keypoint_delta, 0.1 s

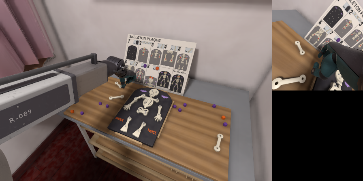R -89 556 687, -2 100 -2, 40 3 91, 6, tips 18 30 104, 18 65 105, 6 36 86, -9 31 78, -18 32 70. Base. Camera 1382, -4 66 75, 100 6 0

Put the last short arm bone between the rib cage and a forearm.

R471507525500500509506499495t500500500i500500500m500500500r500500499l500500500
